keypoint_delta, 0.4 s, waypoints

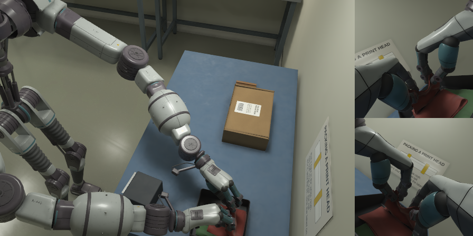R 159 1010 432, 63 78 1, 78 -63 2, 0, tips 23 57 150, 30 75 156, 5 70 156. L 186 1009 502, 43 78 -45, -55 62 55, 0, tips 23 -55 150, 30 -74 156, 6 -70 155. Base. Camera 1939, 0 74 68, 100 0 0

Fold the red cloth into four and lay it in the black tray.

R487505504498502500498502500t502509496i500494498m501499499 L486506506500500500500500500t502489496i500506499m500501500 B500500500
